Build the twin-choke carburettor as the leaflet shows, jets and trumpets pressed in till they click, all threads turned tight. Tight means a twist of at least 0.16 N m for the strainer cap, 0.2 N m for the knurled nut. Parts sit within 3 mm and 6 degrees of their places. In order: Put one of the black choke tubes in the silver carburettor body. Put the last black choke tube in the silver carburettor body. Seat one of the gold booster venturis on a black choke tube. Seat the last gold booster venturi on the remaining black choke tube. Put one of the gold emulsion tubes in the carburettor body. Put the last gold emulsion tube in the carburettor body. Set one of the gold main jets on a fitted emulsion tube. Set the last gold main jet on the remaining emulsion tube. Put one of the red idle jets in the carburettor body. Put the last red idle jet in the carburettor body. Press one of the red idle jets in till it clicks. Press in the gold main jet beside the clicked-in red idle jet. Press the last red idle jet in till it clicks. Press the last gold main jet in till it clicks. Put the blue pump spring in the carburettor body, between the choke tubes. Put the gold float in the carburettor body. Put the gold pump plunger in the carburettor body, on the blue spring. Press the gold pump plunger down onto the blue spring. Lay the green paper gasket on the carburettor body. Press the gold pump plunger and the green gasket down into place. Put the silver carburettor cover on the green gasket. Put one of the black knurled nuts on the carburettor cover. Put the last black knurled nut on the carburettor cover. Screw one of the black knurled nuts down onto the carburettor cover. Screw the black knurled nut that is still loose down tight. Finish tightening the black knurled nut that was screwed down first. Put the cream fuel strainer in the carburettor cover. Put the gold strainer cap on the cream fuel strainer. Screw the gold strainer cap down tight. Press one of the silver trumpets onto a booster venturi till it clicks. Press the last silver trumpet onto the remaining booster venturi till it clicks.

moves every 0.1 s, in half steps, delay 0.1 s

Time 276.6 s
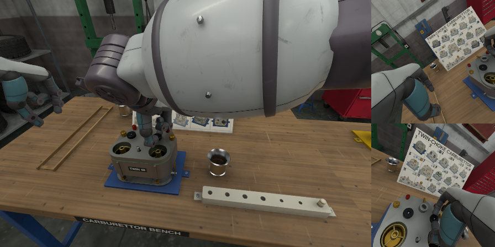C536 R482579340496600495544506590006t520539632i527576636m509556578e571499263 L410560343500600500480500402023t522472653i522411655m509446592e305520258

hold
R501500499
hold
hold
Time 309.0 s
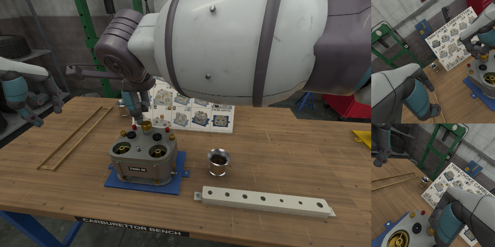C536 R469571352500600499485501599000t530555600i526559653m508555593e573509266 L410560342500600500480500402023t522472653i522411655m509446592e305520259

hold
hold
hold
R505500488
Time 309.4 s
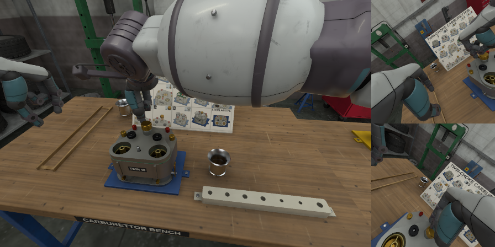C536 R470571354500600500485500599000t529554600i526560654m508555593e573510267 L410560342500600500480500402023t522472653i522411655m509446592e305520258

R512500478501500501500
R520500483e520496483
R527500494i500499500
R532502494i500497499
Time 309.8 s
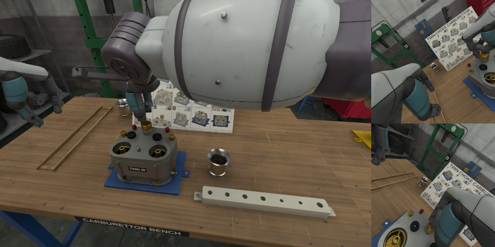C536 R471571351499600501485499599000t530554600i525563655m508555593e575510265 L410560343500600500481500402023t522472653i522411655m509446592e305520258

R532502488i501495499
R526500477i501495498
R514500469
R497500465i501491497
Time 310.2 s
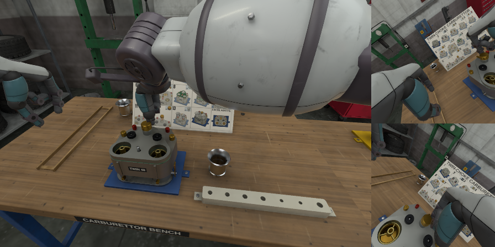C536 R478571350499600501485499599000t530555600i525565655m508555593e580510261 L411560343500600500480500402023t522472653i522411655m509446592e305520259

R482498463i501493498e501492496
R484498464i501495498e504490493
R497498476i501497499e509494490
R523498513i500499500e511502491
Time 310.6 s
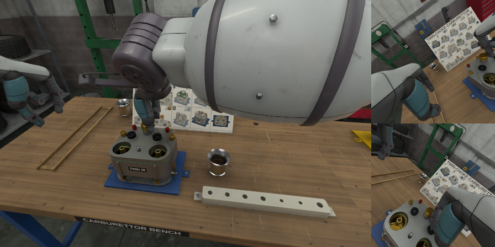C536 R477571342499600501485499599000t529554600i526558653m508555593e583509259 L411560342500600500480500402023t522472653i522411655m509446592e305520259

R537496549i500499500e504506498
R512500567i499502501e479506521
R473502567e455500538
R440502537
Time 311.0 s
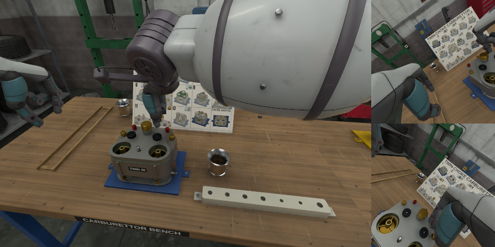C536 R482570350499600500485500599000t530554600i526559653m508555593e582510259 L411560342500600500480500402023t522472653i522411655m509446592e305520258

R432504504
R459502480
R496502475
R520500483
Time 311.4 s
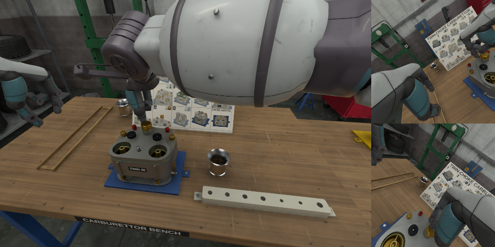C536 R470571353500600500485500599000t530554600i526560654m508555593e574510266 L410560343501600500481500402023t522472653i522411655m509446592e305520258

R528500496
R531502495
R529502488i501493498e523496480
R524500476i501492498
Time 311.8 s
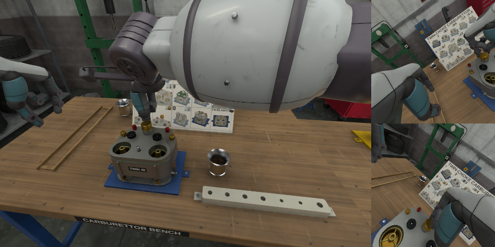C536 R475571352499600501485499599000t530555600i525565655m508555593e578511263 L410560343500600500480500402023t522472653i522411655m509446592e305520258

R514498467i501492497
R496498462
R482498463i501493498
R484498464i501492497
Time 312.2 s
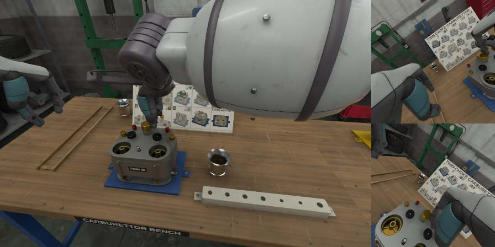C536 R479571346499600501486499599000t530555600i525563654m508555593e582510259 L411560343500600500480500402023t522472653i522411655m509446592e305520259

R497498476i501494498
R523498513i500497499
R535496548i500501500e504504498
R512498567i499503501e477498520
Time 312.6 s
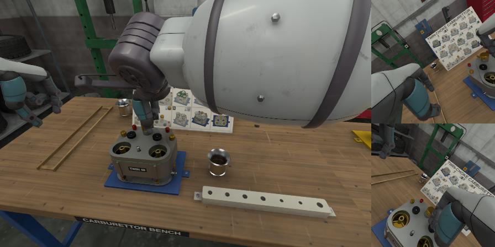C536 R479570343500600501485499599000t530554600i526556652m508555593e584510258 L410560342501600500481500402023t522472653i522411655m509446592e305520258

R473500567
R440506537
R432506504
R459502480
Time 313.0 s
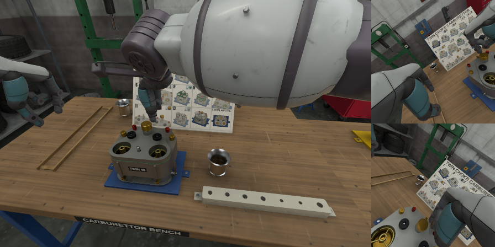C536 R476571355499600500485500599000t530554600i526560654m508555593e577510264 L410560343500600500480500402023t522472653i522411655m509446592e305520259

R494500473e505494494
R520498483e516492485
R528500496
R531502495
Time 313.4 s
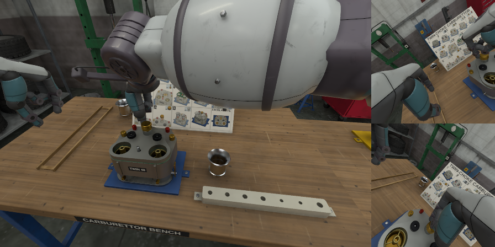C536 R472571351499600501485499599000t530555600i525564655m508555593e575509264 L410560342500600500480500402023t522472653i522411655m509446592e305520258

R532502488i501494498
R526500477i501493498
R514500467i501491497
R496500462i501491497
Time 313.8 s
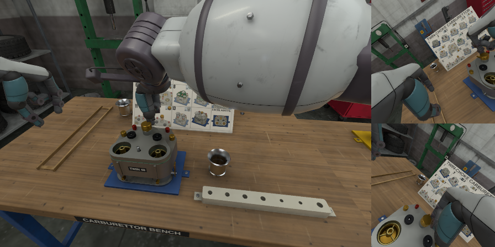C536 R478571350499600501485499599000t530555600i525564655m508555593e580510261 L411560343500600500480500402023t522472653i522411655m509446592e305520259

R482500463i502491497e503490494
R484498464i501492497
R497498473i501494498
R525498511i500498499
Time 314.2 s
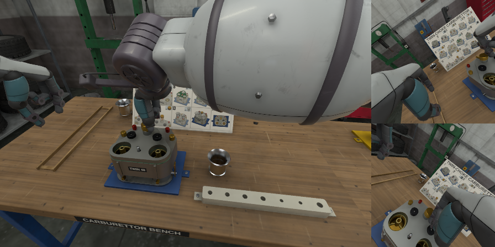C536 R477571343499600501485499599000t530555600i526556652m508555593e582509259 L411560342500600500480500402023t522472653i522411655m509446592e305520259

R538498547i500500501
R511498569i500502501e479506521
R473500567e451496540
R440502537i500499500e447496541
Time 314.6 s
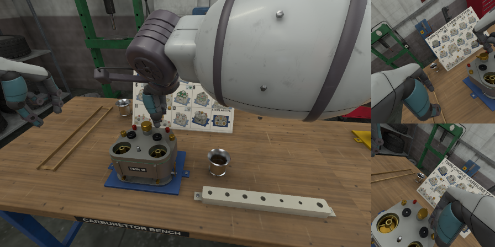C536 R482570350499600500485500599000t530554600i526557653m508555593e582511259 L411560342500600500480500402023t522472653i522411655m509446592e305520258

R431504505i500499500e454496534
R453504493i499500500e471496520
R483500495i500501500e489494506
hold
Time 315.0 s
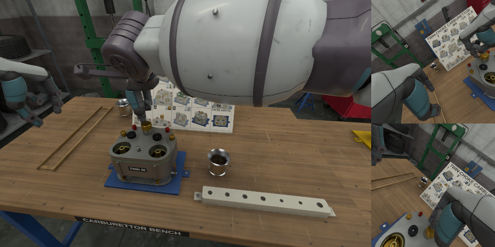C536 R470571354500600500485500599000t530555600i526560654m508555593e573510266 L410560343500600500481500402023t522472653i522411655m509446592e305520258

hold
R506502487i500501500
R513502477
R522500485
